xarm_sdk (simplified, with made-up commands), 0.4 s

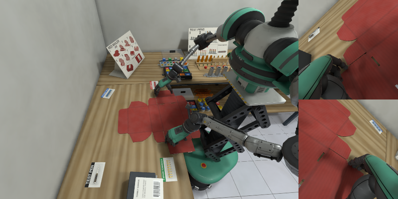R 420 -192 23, -11 1 -99, 99 3 -11, 96, tips 15 -13 123, 21 105 124, 4 106 125, -13 106 121, -28 103 103. L 410 197 19, -11 0 -99, -99 -3 11, 67, tips 15 12 123, 15 -96 126, 6 -43 75, -10 -40 66, -22 -39 60. Base. Camera 565 583 713, -3 -72 -69, -100 5 -1
right.set_servo_cartesian([419.7, -191.9, 23.1, -173.5, -0.5, 91.6])
right.set_gripper_position(850)
right.move_thumb(14.7, -12.5, 122.7)
right.move_index(21.4, 105.3, 124.4)
right.move_middle(4.4, 106.3, 125.1)
right.move_ring(-12.7, 106.5, 121.3)
right.move_little(-27.8, 103.3, 102.8)
left.set_servo_cartesian([410.0, 197.1, 19.3, 173.6, 0.2, -88.4])
left.set_gripper_position(592)
left.move_thumb(15.1, 12.2, 123.0)
left.move_index(15.2, -95.9, 126.0)
left.move_middle(6.1, -43.3, 74.6)
left.move_ring(-9.9, -40.2, 66.0)
left.move_little(-21.5, -38.7, 59.7)
base.move(0.0, 0.0, 0.0)

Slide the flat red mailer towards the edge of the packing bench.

right.set_servo_cartesian([420.7, -164.4, 46.9, -174.5, -1.4, 102.4])
right.move_thumb(14.7, -12.6, 122.7)
right.move_index(21.4, 105.5, 124.8)
right.move_middle(3.5, 106.3, 125.6)
right.move_ring(-12.6, 106.6, 121.2)
right.move_little(-28.1, 104.5, 101.7)
left.set_servo_cartesian([398.6, 183.3, 49.7, 175.8, 0.0, -88.0])
left.set_gripper_position(465)
left.move_thumb(15.1, -4.3, 123.2)
left.move_index(15.2, -97.5, 125.4)
left.move_middle(6.0, -43.3, 74.5)
left.move_ring(-9.9, -40.3, 65.9)
left.move_little(-21.2, -38.3, 60.3)
base.move(0.0, -0.1, 0.0)
